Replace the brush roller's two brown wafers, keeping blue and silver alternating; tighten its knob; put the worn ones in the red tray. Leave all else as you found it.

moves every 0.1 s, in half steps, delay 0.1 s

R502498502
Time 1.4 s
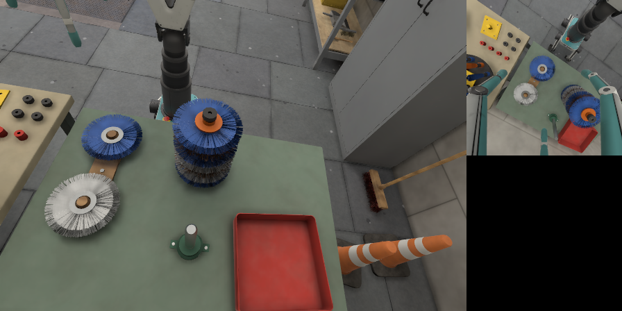C557 R426575372500600500600500498175t500404700i583548700m417548700e365520434

Rt500498499i502501499m498501499
Rt500490495i509505495m491505495
Rt500480489i517510489m483510489
Rt500476486i521512485m479512485
Rt500482488i516509487m484509487
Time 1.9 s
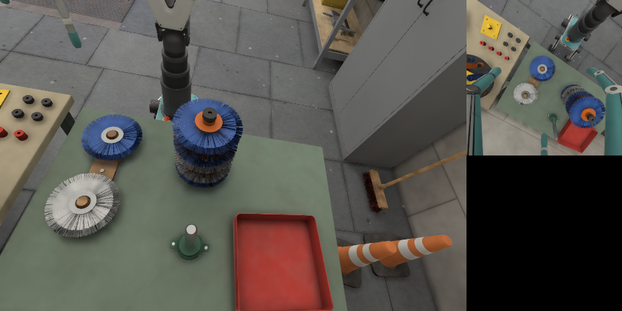C557 R426575372500600500600500498175t500388692i595555692m405555692e365520434

Rt500491494
hold
Ri501501499m499501499
hold
B501502499
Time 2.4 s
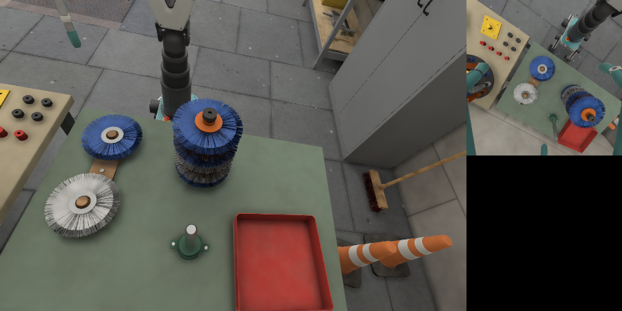C557 R426575372500600500600500498175t500375683i607562682m393562682e365520434

B504508498
B508516496
B512525493
B515533491
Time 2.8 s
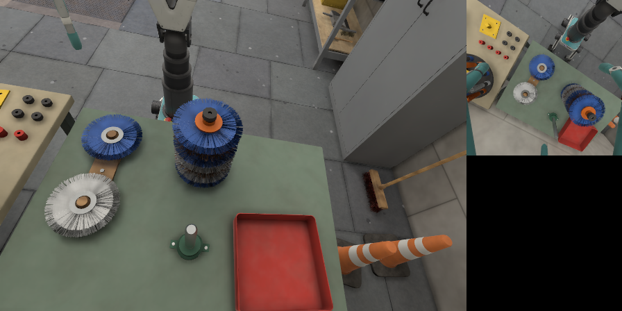C557 R428575370501600500600499497175t500375683i607562682m393562682e368520433

R514496503 B518540489
B522545488
B525550487
B527555485
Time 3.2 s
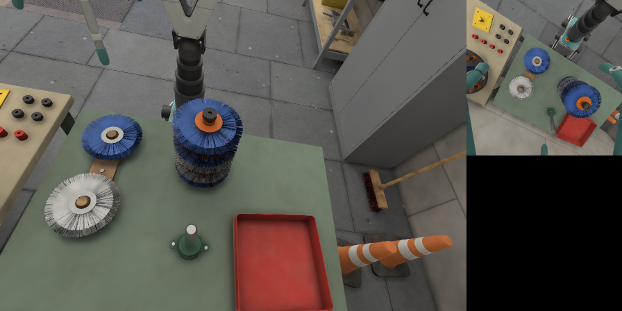C557 R444575362500600500600500494175t500375683i607562682m393562682e383519427

B528558484
B530560483
B531562483
B531563483
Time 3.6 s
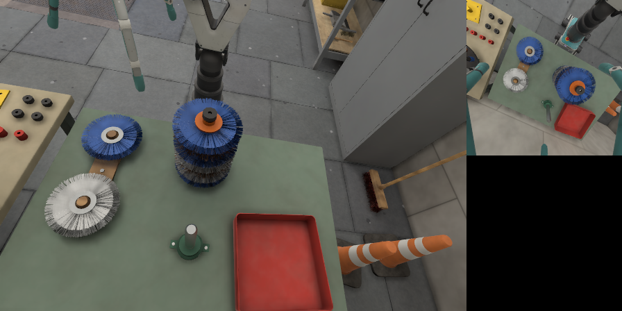C557 R462575350500600500599500489175t500375683i607562682m393562682e404520418

B530562483
B529561483
B528558484
B527554486
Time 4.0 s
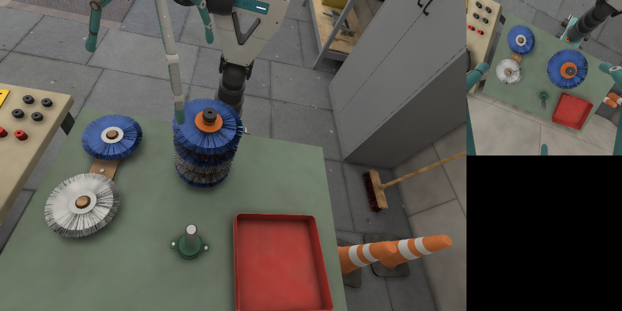C557 R481575336500600500599500484175t500375683i607562682m393562682e426520408

B524549487
B521543488
B518537490
B515530492
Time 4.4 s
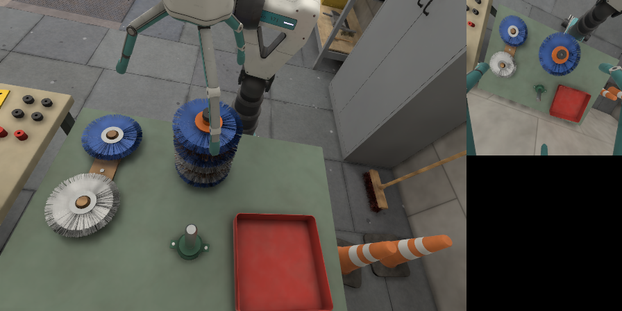C557 R495575325500600500598500480175t500375683i607562682m393562682e443520398

B511523494
B507515496
B503507498
hold
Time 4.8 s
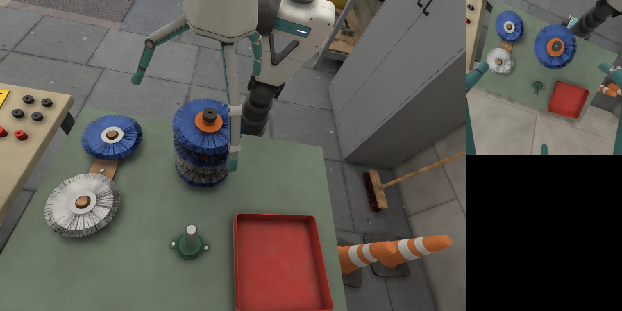C557 R501575320500600500598500479175t500375683i607562682m393562682e451520393

hold
hold
hold
hold
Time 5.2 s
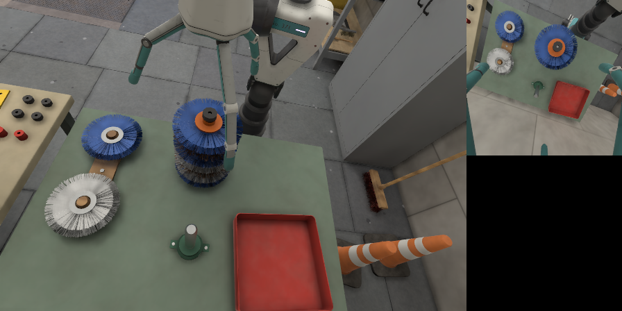C557 R500575320500600500598500479175t500375683i607562682m393562682e451520393

hold
hold
hold
hold
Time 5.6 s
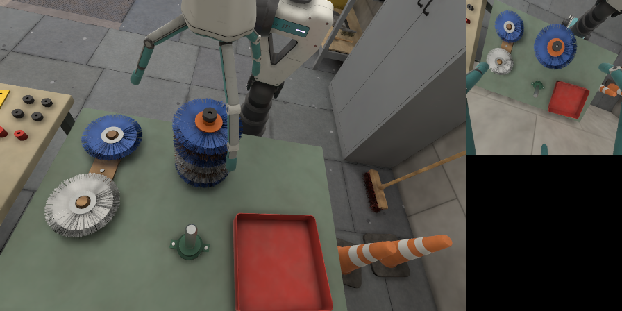C557 R501575320500600500598500479175t500375683i607562682m393562682e452520393

R504480506t500502501i498499501m502499501
R503468510500502500500t500509503i493496504m507496504
R505472522498504500500t500513507i489494508m511494508
R506492536498508500500t500512507i490494508m510494508
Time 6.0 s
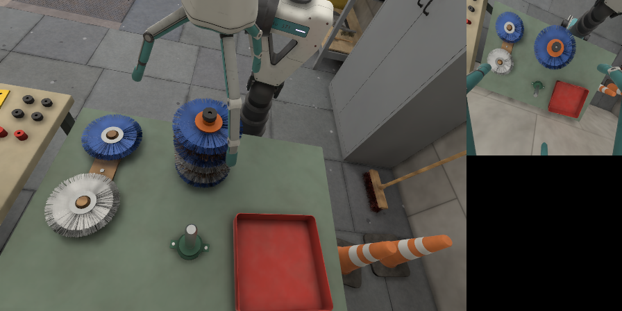C557 R501572321500600500598500478175t500381685i603559685m397559685e453519393

R505520550500508500500t500511508i490494508m510494508
R505542560500510500500t500513508i489494508m511494508
R506568578502514500500t500512508i490494508m510494508
R507588596500518500500t500512505i490494506m510494506e432542543
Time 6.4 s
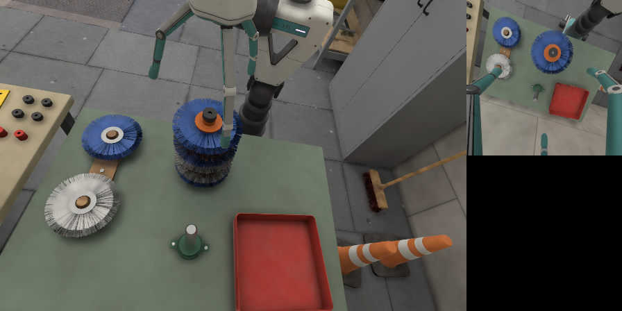C557 R501576329500600499596500473175t500397696i590552695m410552695e449519398

R508602611500520500500t500512502i490494503m510494503e428550546
R508606613500518500500t500512501i489493501m511493501
R509606601502516500500t500512500i490494500m510494500
R508600583502514500500t500512500i490495500m510495500
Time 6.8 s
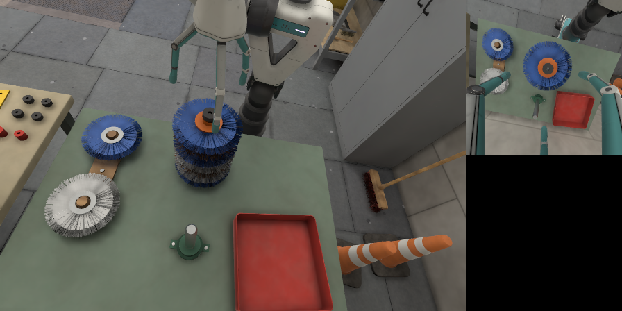C557 R502593346500600499593500463161t500413700i576544700m424544700e438526406

R507586554502510500500t500511500i490495500m510495500
R504568530t500512500i490495500m510495500
R505542514t500512500i491494500m509494500
R504520506t500511500i491494500m509494500
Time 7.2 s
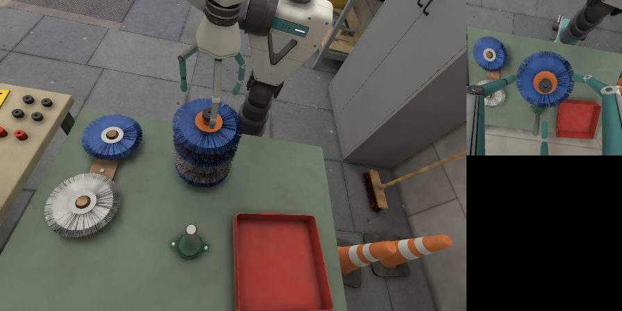C557 R502607355500600500591500458132t500429700i563537700m437537700e433531409

Rt500511500i490494500m510494500
Rt500512500i490494500m510494500
Rt500511500i490494500m510494500
Rt500512500i490494500m510494500
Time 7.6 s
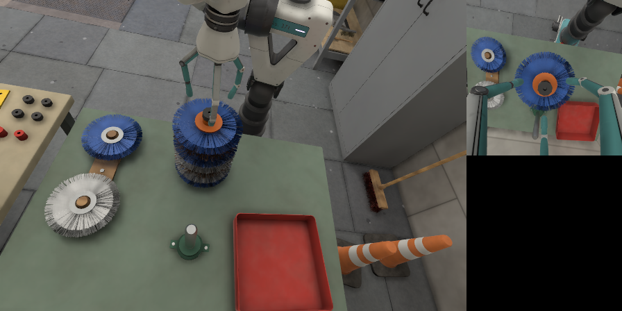C557 R503609355500600500591500458103t500444700i551529700m449529700e432532409

Rt500505500i490494500m510494500
Rt500505500i496498500m504498500
R506496502t500503500i496498500m504498500
Rt500507499i493496499m507496499
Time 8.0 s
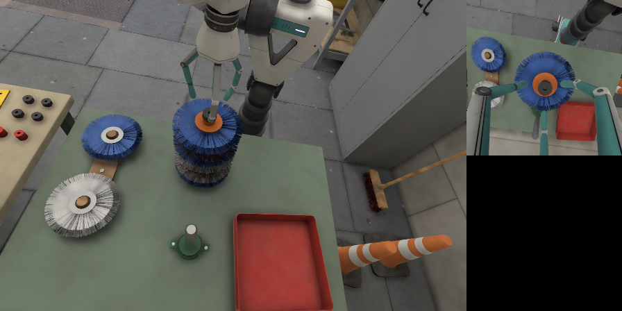C557 R502609355500600500591500458082t500453700i541524700m459524700e432532409

Rt500520496i475486495m525486495
Rt500504499i495497499m505497499
Rt500494501i506504501m494504501
hold
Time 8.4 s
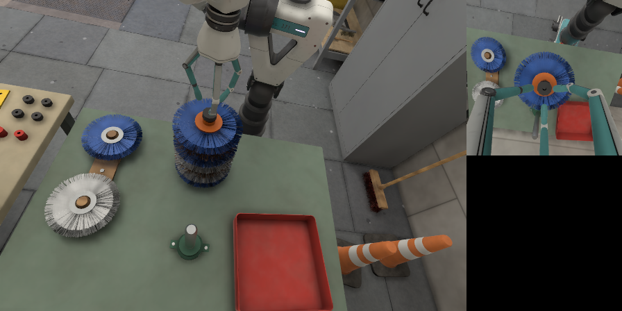C557 R503609355500600500591500458053t500465698i527516698m473516698e433532408

Ri507504501m493504501
R502500502t500503500i497498500m503498500
R502516504500502500500t500505500
R502532504t500505500e490512501
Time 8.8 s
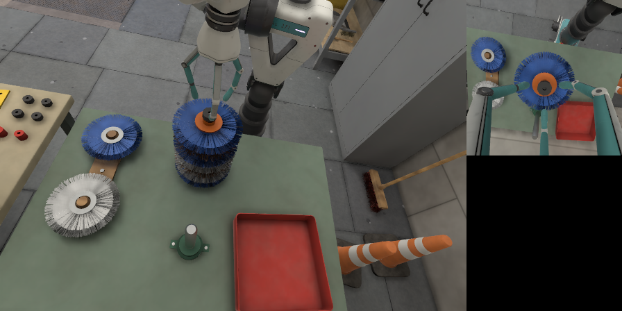C557 R503609355500600500591500458070t500458699i536521699m464521699e433532408

R502544504t500505500i496498500m504498500e490514497
R502546502t500505500i496498500m504498500e490514496
R502538502t500505500i496498500m504498500
R502528502t500505500i496497500m504498500
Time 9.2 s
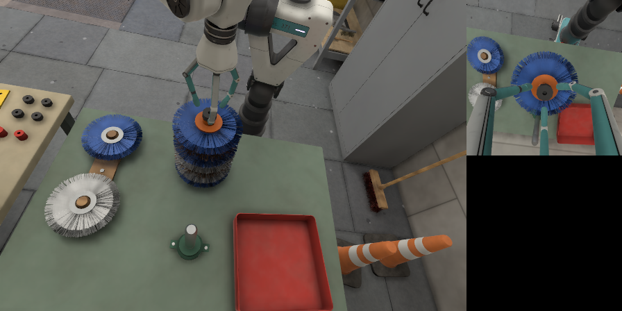C557 R503616355500600500590500457058t500465699i531518699m469518699e432533408

Rt500505500i496497500m504497500
R504506502t500505500i496498500m504497500
Rt500505500i496498500m504497500
Rt500505500i496498500m504498500
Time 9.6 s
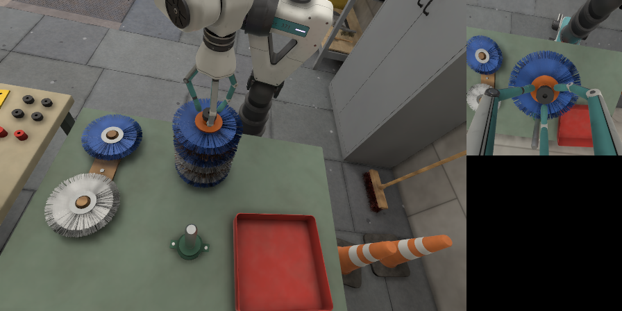C557 R503619355500600500590500457047t500471699i526515699m474515699e432534407

Rt500505500i496498500m504498500
Rt500505500i496498500m504498500
Rt500505500i496498500m504498500
Rt500505500i500499500m504498500
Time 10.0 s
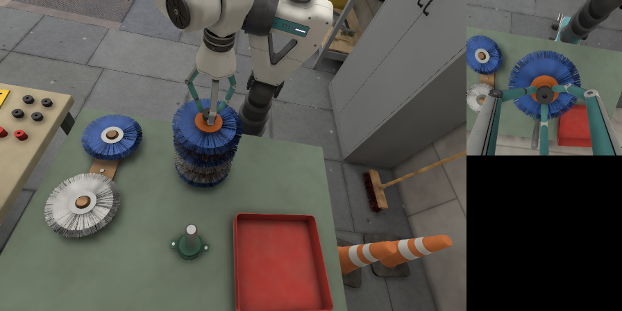C557 R503619355500600500590500457036t500477700i522513700m478513700e432534406

Rt500505498i493496498m507496498
Rt500515495i480488493m520489493
R502498500500476500500t500524490i468481486m531481486
R502496500500436500500t500526490i466480485m534480485
R502496498498398500500
R502496498498376500500i468479486e482532493
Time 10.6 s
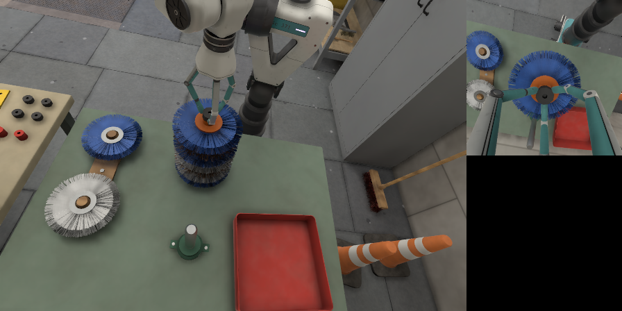C557 R503619355500600500595500469032t500480698i520513699m480512699e431535406

R502496498500368500500m532480485
R502496498500366502500
R504496496500364502500
R504496496500364500500e489528489
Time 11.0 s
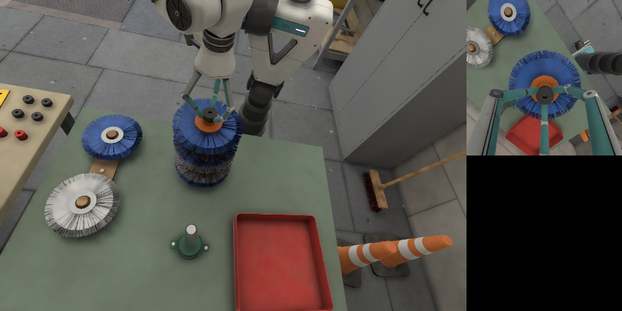C557 R503619355500600500592500540032t500480698i520513699m481512699e429540403

R504496496500364500500
R504496496498364500500
R506496498498364500500i468477485m532479485
R506496498498364500500e491530490
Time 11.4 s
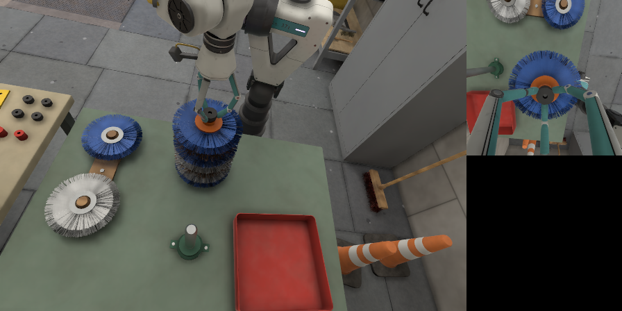C557 R503619355500600501538499593032t500480698i520514699m480513699e428545401

R506496498498364500500
R506496498498364500500e492524494
R506496498498364500500
R506496498498366500500
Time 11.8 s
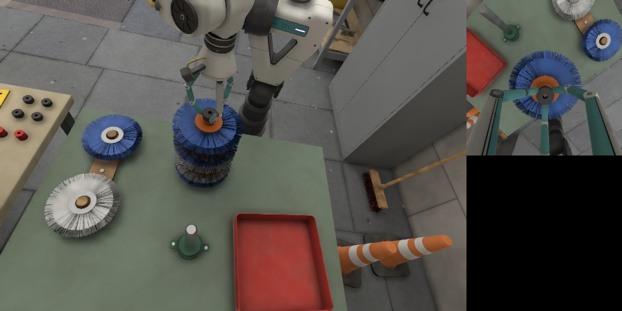C557 R503619355500600500462500592032t500480698i520514699m480513699e427549398

R506496498498388500500
R506496498500430500500
hold
hold
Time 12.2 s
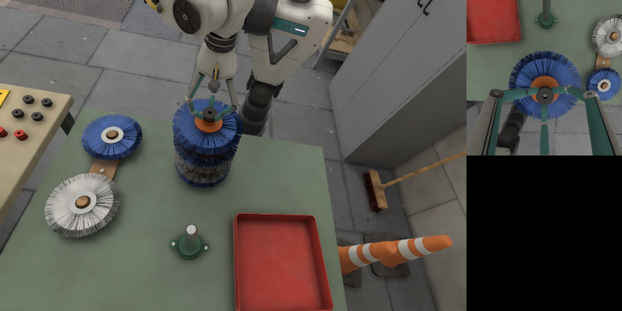C557 R503619355500600500414500550032t500480698i519514699m480512699e426553396

R506496498498496500500t500524492i470476485
hold
R506496498498500500500
R504496498498494500500e495498512
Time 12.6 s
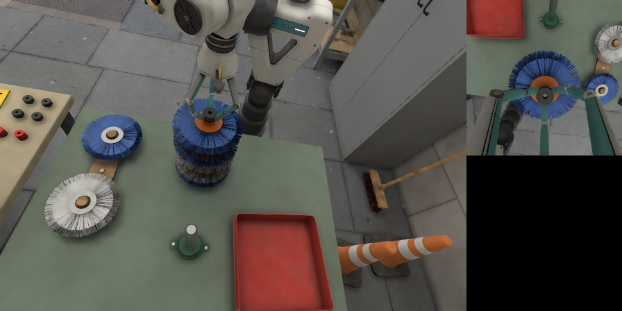C557 R503619355500600500411500546032t500480698i519514699m480512699e426553396

R506496498500456500500e494506506
R506496500500410500500
R506496500500376500500e492522498
R506496502500362500500
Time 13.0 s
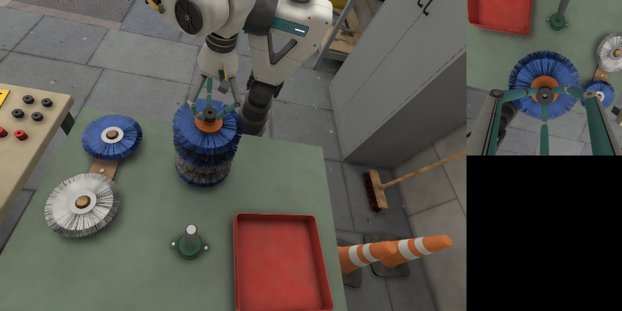C557 R503619355499600500404499526032t500480698i519514699m480512699e426553395

R506496502500356500500i471475486m534480485
R504496502500354498500e488530501
R504496502500354498500
R504496502500354500500
